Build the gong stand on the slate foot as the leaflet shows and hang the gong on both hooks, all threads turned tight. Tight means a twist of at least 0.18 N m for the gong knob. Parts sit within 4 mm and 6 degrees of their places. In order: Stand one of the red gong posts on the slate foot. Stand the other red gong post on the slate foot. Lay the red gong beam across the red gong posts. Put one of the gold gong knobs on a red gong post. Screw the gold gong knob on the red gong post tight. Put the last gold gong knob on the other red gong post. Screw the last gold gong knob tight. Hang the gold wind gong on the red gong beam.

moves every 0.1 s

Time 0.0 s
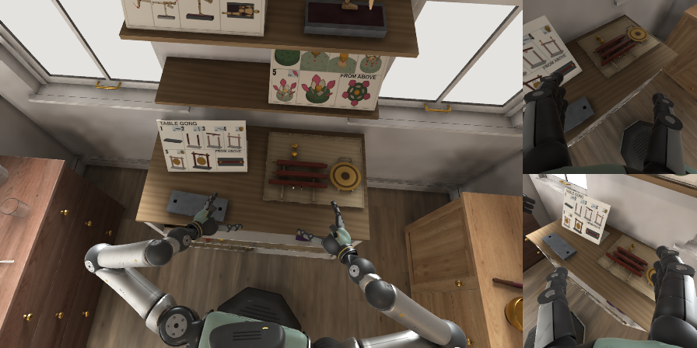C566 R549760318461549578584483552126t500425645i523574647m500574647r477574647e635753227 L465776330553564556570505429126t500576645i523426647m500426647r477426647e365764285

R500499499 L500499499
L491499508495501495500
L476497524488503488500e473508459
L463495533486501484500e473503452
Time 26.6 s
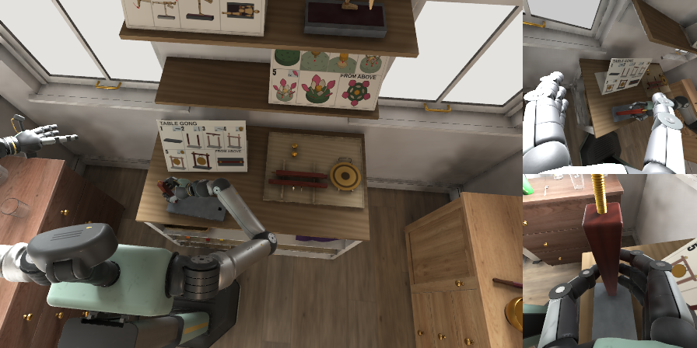C566 R392824368416552515517498599022t500479645i523519646m500519646r477518646e502802305 L315743394557557559582458461126t500576645i523426647m500426647r477426647e251732286

Ri500501500m500501500r500501500
Rt500496500i500505500m500505500r500505500
Rt500491500i500509500m500509500r500509500
Rt500489500i500510500m500509500r500510500
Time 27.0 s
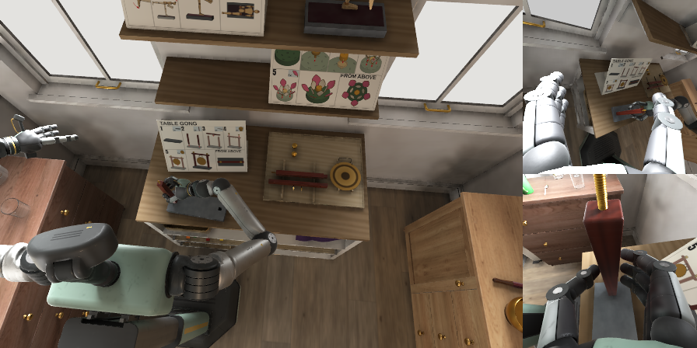C566 R392825368416552515517498599033t500474645i523525647m500525646r477525646e502802305 L315743394557557559582458461126t500576645i523426647m500426647r477426647e251732286

Rt500492500i500507500
hold
Rm500502500
hold
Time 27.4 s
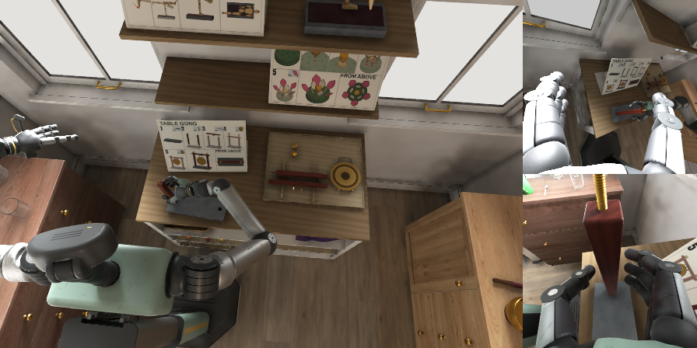C566 R392825368416552515517498599043t500469645i523530647m500529646r477530646e502802305 L315743394557557559582458461126t500576645i523426647m500426647r477426647e251732286

hold
hold
hold
hold
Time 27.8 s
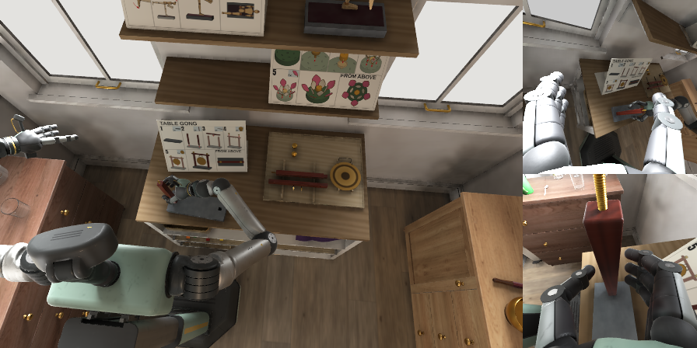C566 R392825368416552515517498599044t500468645i523530647m500530646r477530646e502802305 L315743394557557559582458461126t500576645i523426647m500426647r477426647e251732286

hold
hold
hold
hold
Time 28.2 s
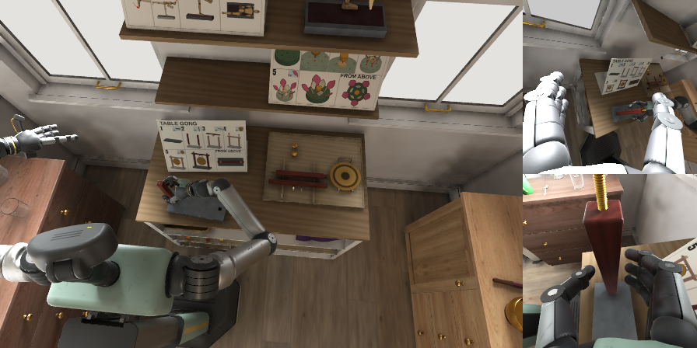C566 R392825368416552515517498599044t500468645i523530647m500530646r477530646e502802305 L315743394557557559582458461126t500576645i523426647m500426647r477426647e251732286

R510493497
R519487495
R525486495502501499500
R527490497504502497500t500501500i500498500m500499500r500498500
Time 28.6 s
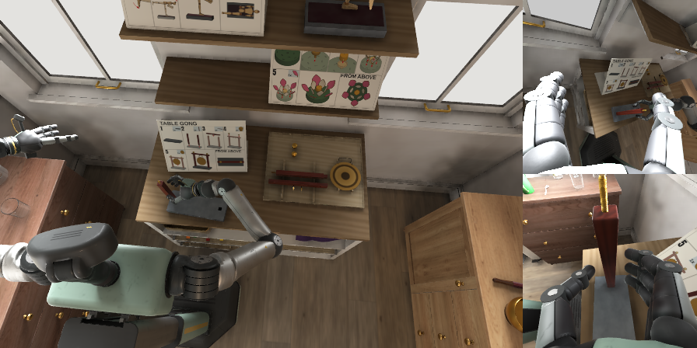C566 R400820367417553517518496598044t500468645i523530647m500530646r477530646e508799302 L315743394557557559582458461126t500576645i523426647m500426647r477426647e251732286

R530499503509504494500t500504500i500495500m500495500r500495500
R533509509514507490500
R538514513517509487500t500504500m500496500
R541516514518510485500t500503500m500499500
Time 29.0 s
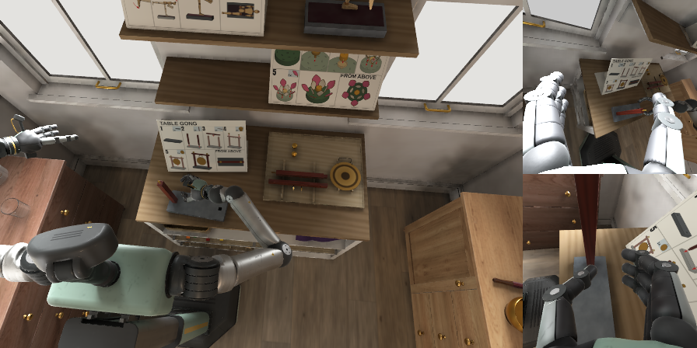C566 R415824372429560538526472593036t500472645i523525647m500525646r477525646e516795294 L315743394557557559582458461126t500576645i523426647m500426647r477426647e251732286

R543517515518511483500t500511497i500494499m500495499r500494499
R543517515517511482500t500501500i500499500m500499500r500499500
R544516516514510480500t500506498i500496499m500496499r500497499e510493481
R544516516511510479500t500497502i500502501m500501501r500502501e507494488
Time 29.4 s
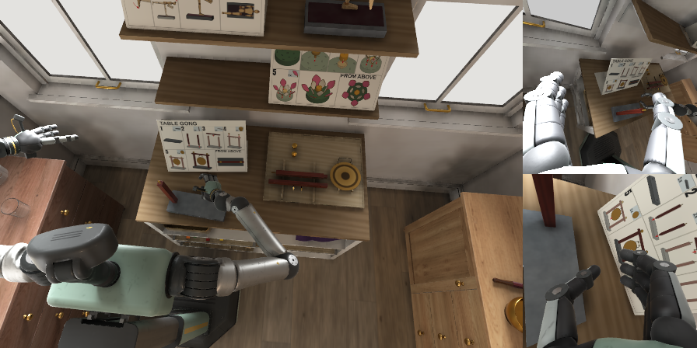C566 R434831380454565561526445579028t500477643i523522646m500523646r477522646e522792283 L315743394557557559582458461126t500576645i523426647m500426647r477426647e251732286

R544515517508511478500
R544514518506511477500
R543511519503511477500i500501500m500501500r500501500
R543510519500511477500t500499500
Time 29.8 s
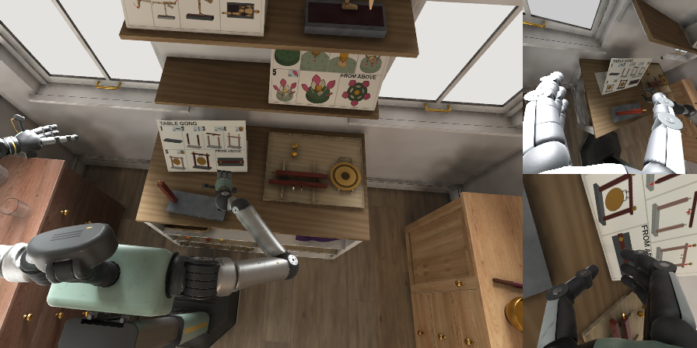C566 R454838388488571570516432572032t500474645i523524647m500524647r477524647e522792283 L315743394557557559582458461126t500576645i523426647m500426647r477426647e251732286

R543509520498511478500
R544509520497511479500
R543510519495511480500
R544509519493510481500
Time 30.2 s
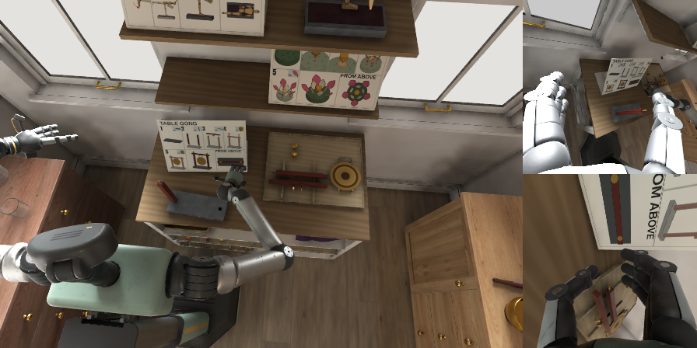C566 R474842397521573565506433574033t500474645i523524647m500524647r477524647e518794290 L315743394557557559582458461126t500576645i523426647m500426647r477426647e251732286

R545508519491509482500
R546506518490509484500
R546504516488509486500
R548502514486508487500
